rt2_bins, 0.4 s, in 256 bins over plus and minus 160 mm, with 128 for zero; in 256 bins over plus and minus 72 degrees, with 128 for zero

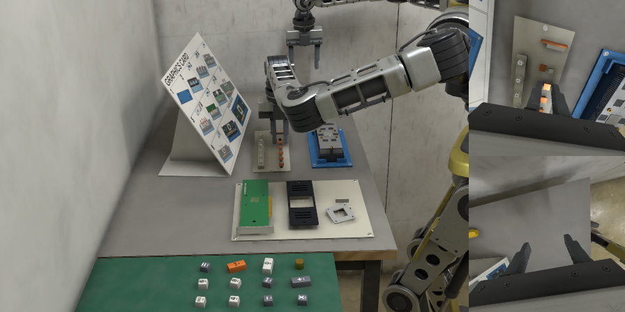R 560 -214 121, 0 0 -100, -88 -48 0, 67. L 481 120 25, 0 -1 -100, -88 -47 0, 20. Base. Camera -186 1391 722, 48 -75 -46, -86 -51 -7

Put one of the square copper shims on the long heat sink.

0 128 128 128 128 128 128 101 128 128 134 128 128 128 255 128 128 128
